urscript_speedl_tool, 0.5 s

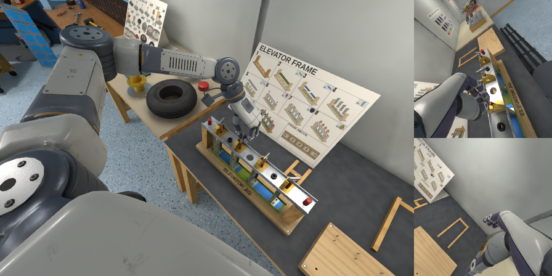R 580 148 -54, 0 100 0, 56 0 83, 96, tips 15 -12 123, 21 106 124, 4 106 125, -13 107 122, -28 104 102. L 120 479 381, -1 100 0, -80 -1 60, 0, tips 16 -42 122, 23 -60 124, 5 -51 123, -9 -40 61, -21 -40 55. Base. Camera 705, 0 79 62, 100 0 0

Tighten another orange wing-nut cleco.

speedl(in_tool([0.000, 0.000, 0.000, 0.00, 0.00, 0.00]), a=5) # right
rq_move(0) # right
set_thumb([0.000, 0.000, 0.000]) # right
set_index([0.000, 0.000, 0.000]) # right
set_middle([0.000, 0.000, 0.000]) # right
set_ring([0.000, 0.000, 0.000]) # right
set_little([0.000, 0.000, 0.000]) # right
speedl(in_tool([-0.001, -0.001, 0.002, -0.01, -0.01, 1.94]), a=5) # left
rq_move(255) # left
set_thumb([-0.006, 0.023, 0.015]) # left
set_index([0.003, -0.014, 0.007]) # left
set_middle([0.002, -0.011, 0.005]) # left
set_ring([-0.002, -0.002, -0.009]) # left
set_little([-0.001, -0.001, -0.005]) # left
set_base([0.000, 0.000, 0.000])
